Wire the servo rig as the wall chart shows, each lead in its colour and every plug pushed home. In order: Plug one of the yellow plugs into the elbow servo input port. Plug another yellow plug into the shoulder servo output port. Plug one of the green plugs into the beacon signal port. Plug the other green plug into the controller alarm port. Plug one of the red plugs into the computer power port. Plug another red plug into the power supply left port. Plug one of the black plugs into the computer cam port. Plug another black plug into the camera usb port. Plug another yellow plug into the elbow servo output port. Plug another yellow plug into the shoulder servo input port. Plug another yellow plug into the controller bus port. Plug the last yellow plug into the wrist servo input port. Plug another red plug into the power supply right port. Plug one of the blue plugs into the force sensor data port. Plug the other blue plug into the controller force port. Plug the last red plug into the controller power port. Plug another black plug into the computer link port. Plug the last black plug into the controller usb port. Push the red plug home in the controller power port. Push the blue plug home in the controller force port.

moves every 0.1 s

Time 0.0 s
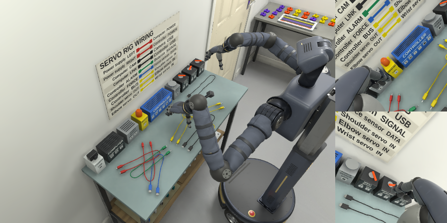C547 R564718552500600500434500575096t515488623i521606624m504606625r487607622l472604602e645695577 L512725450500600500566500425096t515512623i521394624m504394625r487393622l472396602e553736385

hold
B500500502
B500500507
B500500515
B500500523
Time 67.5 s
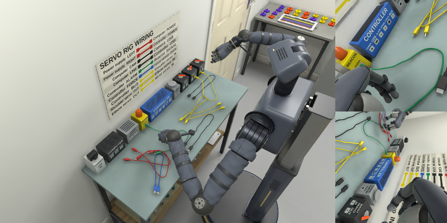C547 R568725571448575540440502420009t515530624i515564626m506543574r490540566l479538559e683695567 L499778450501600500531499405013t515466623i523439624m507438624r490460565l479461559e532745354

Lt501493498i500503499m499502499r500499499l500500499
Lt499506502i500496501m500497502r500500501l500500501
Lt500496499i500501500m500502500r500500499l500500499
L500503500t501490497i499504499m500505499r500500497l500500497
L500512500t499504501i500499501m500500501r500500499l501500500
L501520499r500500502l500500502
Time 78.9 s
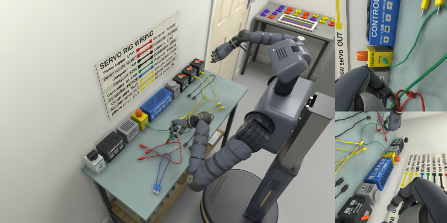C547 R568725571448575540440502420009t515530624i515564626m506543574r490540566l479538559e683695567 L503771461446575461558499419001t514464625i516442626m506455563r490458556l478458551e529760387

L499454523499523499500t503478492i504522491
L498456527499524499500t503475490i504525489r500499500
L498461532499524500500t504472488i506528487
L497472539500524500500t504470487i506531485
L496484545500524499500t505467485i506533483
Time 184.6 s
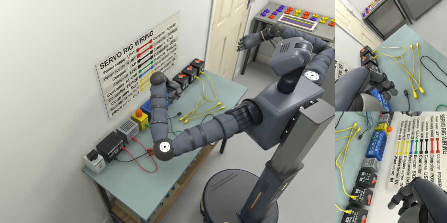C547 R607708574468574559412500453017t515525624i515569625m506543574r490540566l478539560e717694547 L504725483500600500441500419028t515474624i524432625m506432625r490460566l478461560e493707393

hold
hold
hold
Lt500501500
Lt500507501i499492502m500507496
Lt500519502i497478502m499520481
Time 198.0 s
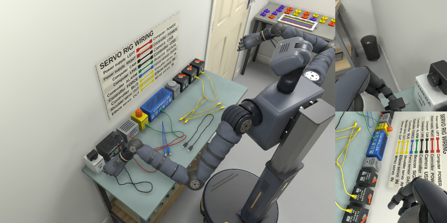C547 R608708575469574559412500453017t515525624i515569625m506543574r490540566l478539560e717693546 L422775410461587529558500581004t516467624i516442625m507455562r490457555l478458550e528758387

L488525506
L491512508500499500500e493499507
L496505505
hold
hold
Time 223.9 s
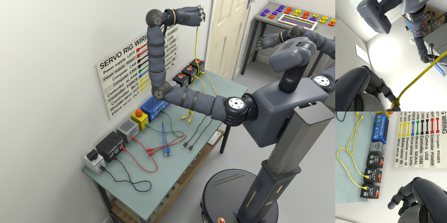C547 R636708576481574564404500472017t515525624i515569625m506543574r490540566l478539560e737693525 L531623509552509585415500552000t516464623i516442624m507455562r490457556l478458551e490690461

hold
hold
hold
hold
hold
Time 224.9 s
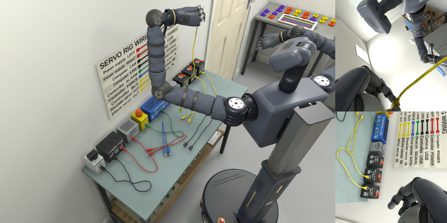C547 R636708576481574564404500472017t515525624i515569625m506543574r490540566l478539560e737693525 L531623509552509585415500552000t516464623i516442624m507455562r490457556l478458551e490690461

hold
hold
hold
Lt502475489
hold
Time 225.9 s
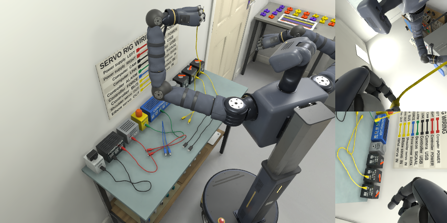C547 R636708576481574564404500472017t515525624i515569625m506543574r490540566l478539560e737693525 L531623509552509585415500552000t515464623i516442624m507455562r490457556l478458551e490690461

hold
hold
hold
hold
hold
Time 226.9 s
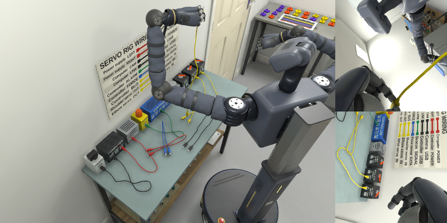C547 R636708576481574564404500472017t515525624i515569625m506543574r490540566l478539560e737693525 L531623509552509585415500552000t515464623i516442624m507455562r490457556l478458551e490690461

hold
hold
hold
hold
hold
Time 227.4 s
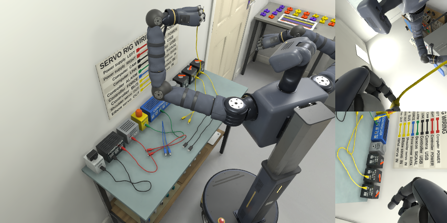C547 R636708576481574564404500472017t515525624i515569625m506543574r490540566l478539560e737693525 L531623509552509585415500552000t515464623i516442624m507455562r490457556l478458551e490690461

hold
hold
hold
hold
hold
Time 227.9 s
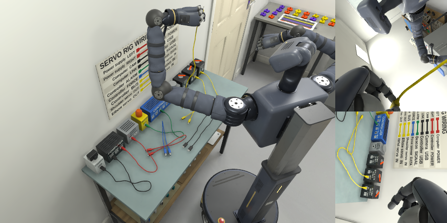C547 R636708576481574564404500472017t515525624i515569625m506543574r490540566l478539560e737693525 L531623509552509585415500552000t515464623i516442624m507455562r490457556l478458551e490690461

hold
hold
hold
hold
hold
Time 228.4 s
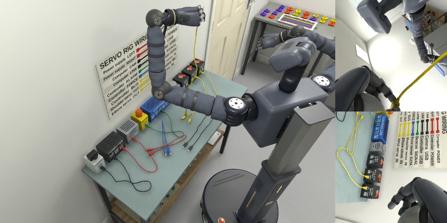C547 R636708576481574564404500472017t515525624i515569625m506543574r490540566l478539560e737693525 L531623509552509585415500552000t515464623i516442624m507455562r490457556l478458551e490690461

hold
hold
hold
hold
hold
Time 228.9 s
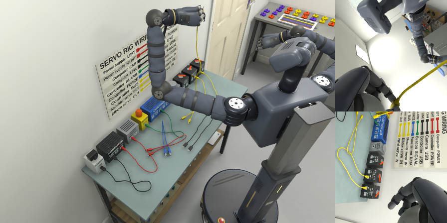C547 R636708576481574564404500472017t515525624i515569625m506543574r490540566l478539560e737693525 L531623509552509585415500552000t515464623i516442624m507455562r490457556l478458551e490690461

hold
hold
hold
hold
hold
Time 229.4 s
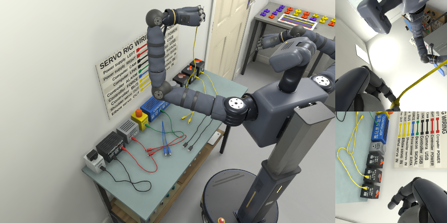C547 R636708576481574564404500472017t515525624i515569625m506543574r490540566l478539560e737693525 L531623509552509585415500552000t515464623i516442624m507455562r490457556l478458551e490690461

hold
hold
hold
hold
hold
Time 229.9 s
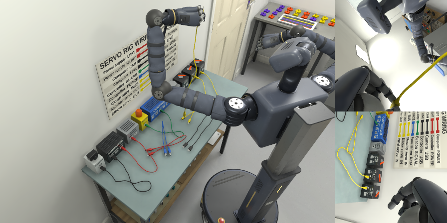C547 R636708576481574564404500472017t515525624i515569625m506543574r490540566l478539560e737693525 L531623509552509585415500552000t515464623i516442624m507455562r490457556l478458551e490690461

hold
hold
hold
L511505508500497500500
L523512517500494500500
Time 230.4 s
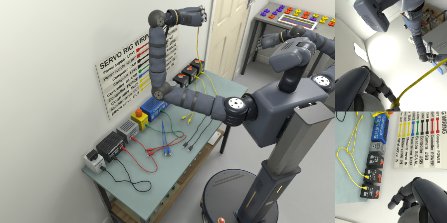C547 R636708576481574564404500472017t515525624i515569625m506543574r490540566l478539560e737693525 L534625512549509587413500549000t515464623i516442624m507455562r490457556l478458551e490691462

L532516524499491500500e499510499
L536518528498490501500e499507498
L538519529498489501500
L539520529498489501500
L539520529498489501500
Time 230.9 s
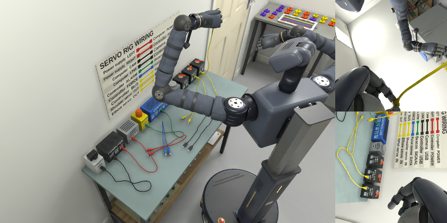C547 R636708576482574564404500472017t515525624i515569625m506543574r490540566l478539560e737693526 L554635528531513594405500531000t515464623i516442624m507455562r490457556l478458551e490694463

L539520529498489500500
L538522529497489500500
L536524529496489501500e507490515
L531528530496489501500e507491514
L527532529496489500500
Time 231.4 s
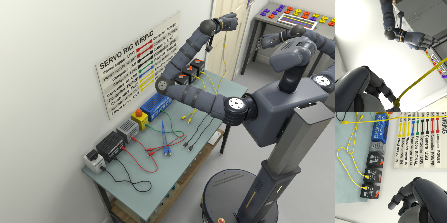C547 R636708576481574564404500472017t515525624i515569625m506543574r490540566l478539560e737693525 L572650545510520597401500510000t515464623i516442624m507455562r490457556l478458551e493690471

L521537528496489500500
L516540527496489500500
L511543525495489500500
L507545523495489499500
L504546523495489499500
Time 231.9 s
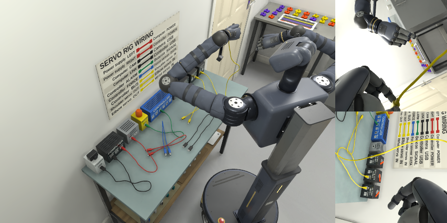C547 R636708576481574564404500472017t515525624i515569625m506543574r490540566l478539560e737693525 L578673559490529595401500489000t515464623i516442624m507455562r490457556l478458551e497694479

L503547522495489499500
L502546522494489499500
L503546522494489499500
L503546522494489499500
L503546522494489498500
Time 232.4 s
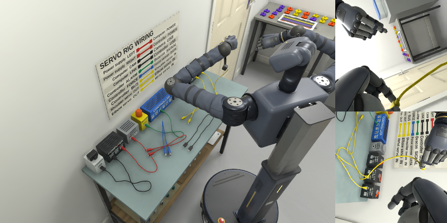C547 R636708576481574564404500472017t515525624i515569625m506543574r490540566l478539560e737693525 L579699571471540587405500469000t515464623i516442624m507455562r490457556l478458551e504706487

L502546522494489498500
L502546522494489498500
L503545522494489497500
L503545522494489497500
L502546522494489497500e520519511
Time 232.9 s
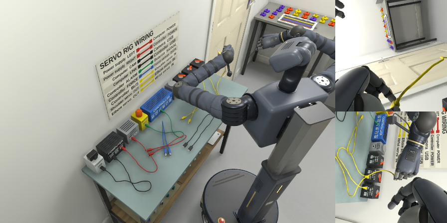C547 R636708576482574564404500472017t515525624i515569625m506543574r490540566l478539560e737693525 L580725583457551574414500449000t515464623i516442624m507455562r490457556l478458551e514719494

L502546522494489496500
L502545523494489496500
L502545523494489495500
L502546523494489495500
L501546523494489495500
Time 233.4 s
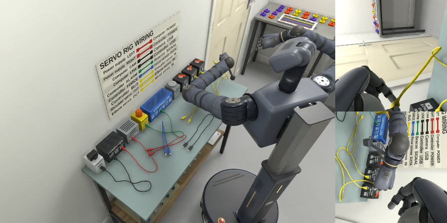C547 R636708576482574564404500472017t515525624i515569625m506543574r490540566l478539560e737693525 L580752595447563556427500432000t515464623i516442624m507455562r490457556l478458551e527730500

L500544524495490494500
L498543526495490493500
L494542527495489493500
L490540529496490494500
L486535529498494496500
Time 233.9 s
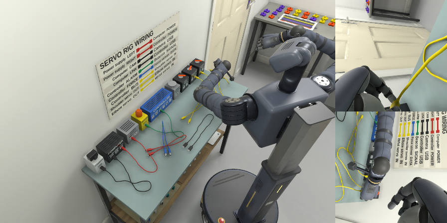C547 R636708576482574564404500472017t515525624i515569625m506543574r490540566l478539560e737693526 L577776610446574539441500419000t515464623i516442624m507455562r490457556l478458551e544736504

L484527526
L485517520e512492508
L488508514e506489507
L493502507t504476490
hold
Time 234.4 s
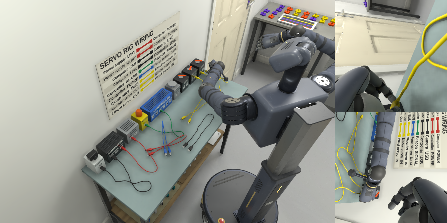C547 R636708576481574564404500472017t515525624i515569625m506543574r490540566l478539560e737693525 L571783618446575539442501419000t515464623i516442624m507455562r490457556l478458551e551733508

hold
L498499501499502499500
L497498502498504498500
L497498503
L497499502500501499500e498495503
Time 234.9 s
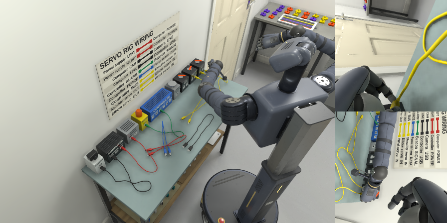C547 R636708576481574564404500472017t515525624i515569625m506543574r490540566l478539560e737693525 L570782618449576540439500421000t515464623i516442624m507455562r490457556l478458551e550732508

L497499501500503499500e493493502
L495499501500504500500e492494501
L495500502500503500500
L495500503
L495499503500502500500
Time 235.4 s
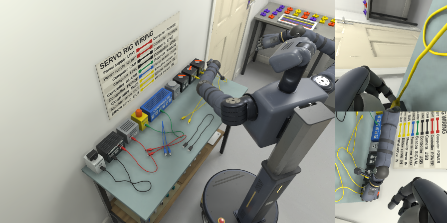C547 R636708576481574564404500472017t515525624i515569625m506543574r490540566l478539560e737693525 L568782620451576542435501424000t516464623i516442624m507455562r490457556l478458551e548729509

L494500503500504500500
L492501503500505500500
L492501504500505500500
L492501504500503500500
L491501504t499475489
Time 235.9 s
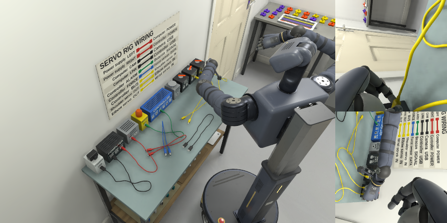C547 R636708575481574564404500472017t515525624i515569625m506543574r490540566l478539560e737693525 L567782621455577546429501429000t519464623i516443624m507455562r490457556l478458551e547728509

L491501504
L490502505
L489502505
L490501504
L491501504
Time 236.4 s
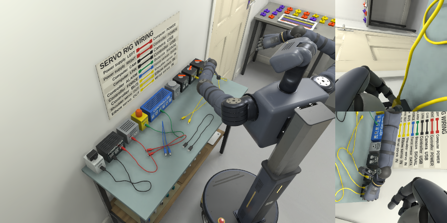C547 R636708575481574564404500472017t515525624i515569625m506543574r490540566l478539560e737693525 L566782622455577546429501429000t520464623i516443624m507455562r490457556l478458551e548728509

Lt496475489
L494502502500495501500
L497502501500491501500
L499501500500491500500e505496503
L501501499500493500500
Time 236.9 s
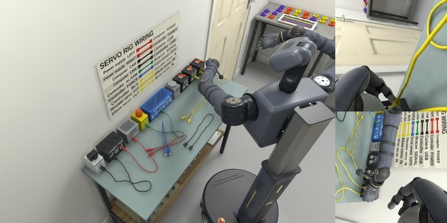C547 R636708576481574564404500472017t515525624i515569625m506543574r490540566l478539560e737693526 L566782621451577541437501422000t517464623i516443624m507455562r490457556l478458551e549727510

hold
hold
hold
Lt500476490i505525488
L499500501t500488496i502512495
Lt500501500i500499500
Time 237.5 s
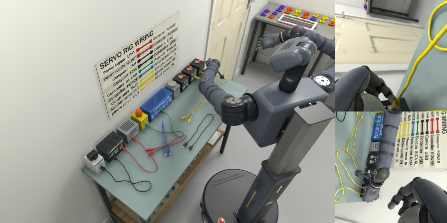C547 R636708576481574564404500472017t515525624i515569625m506543574r490540566l478539560e737693525 L567782621450577540439501421001t515465624i516442624m507455562r490457556l478458551e550727510

L498500501t500501500i500498500
L499498500500499500500t500502500i500497500
L506490495
L511482489500499500500
L507479481500494500500t500502500m500500502r500501501l500501501e478495496
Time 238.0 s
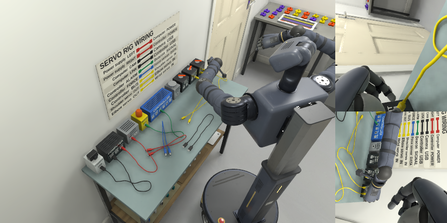C547 R636708576481574564404500472017t515525624i515569625m506543574r490540566l478539560e737693525 L569777618449577539441501419005t515467624i516439624m507455563r490457556l478458551e547726510

L498481473500487500500t500503501i500499501r501503503
L490488464500482501500i499498501m499501507r500502506l500501504
L485496457500479501500i499498501m499501504r500501504l501501504
L484500453499477500500t500501500m499501508r500500503l501501506
L484501452499476500500m500500505r500500502
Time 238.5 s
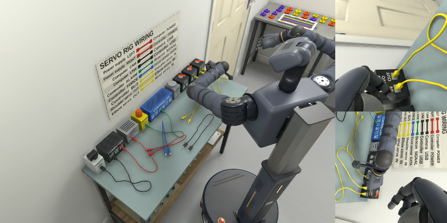C547 R636708576481574564404500472017t515525624i515569625m506543574r490540566l478539560e737693525 L562772595438576518473501404009t515470624i515436625m506457570r490460561l479460556e534729504

L483501452499476501500m500500505r500500502l500501504
L483501453499477501500r500500502l500500502e489508490
L483501453499477501500m500500502r500500502e490507490
L483501453499477501500r500500502e492509490
L483501453499476501500r500500502e493510489
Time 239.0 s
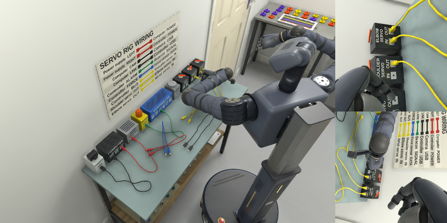C547 R636708576481574564404500472017t515525624i515569625m506543574r490540566l478539560e737693525 L553772568436576491516502401009t515470624i515436625m506457574r490460565l478461559e527734497

L482501454499477501500
L486501461498481500500e491498494
L490501468498484500500e484465509
L490501471499485501500e483441518
L485500466498482501500e486437515
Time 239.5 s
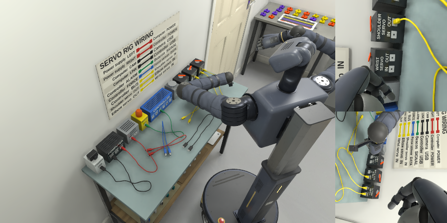C547 R636708576481574564404500472017t515525624i515569625m506543574r490540566l478539560e737693525 L546773548441575470547502412009t515470624i515436625m506457574r490460566l478461559e520723497

L482500457498479500500e490444509
L480499452499477500500e491453503
L480499452499476500500e491465498
L480500453498476500500e489476493
L481502453498476499500e485483488
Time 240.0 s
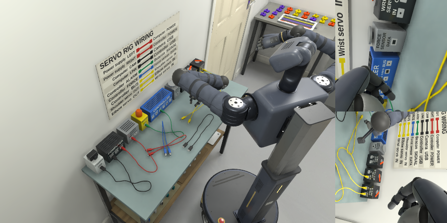C547 R636708576481574564404500472017t515525624i515569625m506543574r490540566l478539560e737693525 L536773521459575448579501439009t515470624i515436625m506457574r490460566l478461559e513701498

L483507455499477499500e487486489
Re500501500 L484513460499479500500e492486493
L488515470498485500500e495493495
L493513480499492500500e495502495
L496508489e496504496
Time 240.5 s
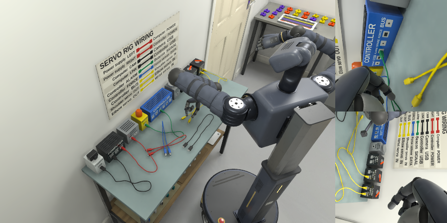C547 R636708576481574564404500472017t515525624i515569625m506543574r490540566l478539560e737693526 L530779504474575439593500462009t515470624i515436625m506457574r490460566l478461559e508696493

Le499501499
hold
hold
L502511503t500502500i500498500
L503521506499501500500
